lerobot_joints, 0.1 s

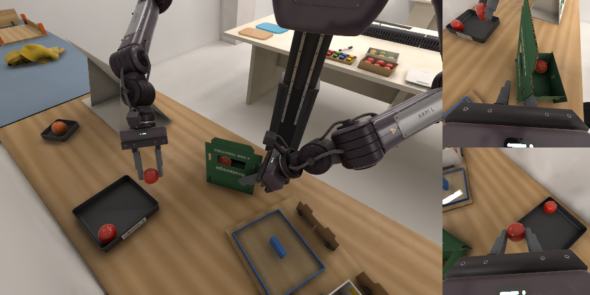R joints 21 66 -43 91 -35 -7 -122, 539 -332 907, 51 31 -80, 54 -84 2, 38. L joints 45 20 -71 74 -51 -1 -154, 449 -94 886, -7 -70 -71, -100 10 0, 24. Torso joints 854. Base. Camera 848 -42 1373, -69 -22 -69, -32 95 2
{"right_j1.pos": 20.7, "right_j2.pos": 65.7, "right_j3.pos": -43.4, "right_j4.pos": 91.0, "right_j5.pos": -35.0, "right_j6.pos": -6.7, "right_j7.pos": -122.1, "right_grip.pos": 35, "left_j1.pos": 44.5, "left_j2.pos": 20.3, "left_j3.pos": -71.0, "left_j4.pos": 74.1, "left_j5.pos": -51.2, "left_j6.pos": -0.8, "left_j7.pos": -153.6, "left_grip.pos": 22, "t1.pos": 854.5, "forward.pos": 0.0, "left.pos": 0.0, "turn_left.pos": 0.0}

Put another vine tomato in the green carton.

{"right_j1.pos": 11.5, "right_j2.pos": 71.9, "right_j3.pos": -43.1, "right_j4.pos": 106.1, "right_j5.pos": -27.4, "right_j6.pos": -19.2, "right_j7.pos": -110.8, "right_grip.pos": 33, "left_j1.pos": 44.6, "left_j2.pos": 20.3, "left_j3.pos": -71.0, "left_j4.pos": 73.9, "left_j5.pos": -51.2, "left_j6.pos": -0.7, "left_j7.pos": -153.6, "left_grip.pos": 22, "t1.pos": 854.5, "forward.pos": -0.1, "left.pos": 0.1, "turn_left.pos": 0.0}
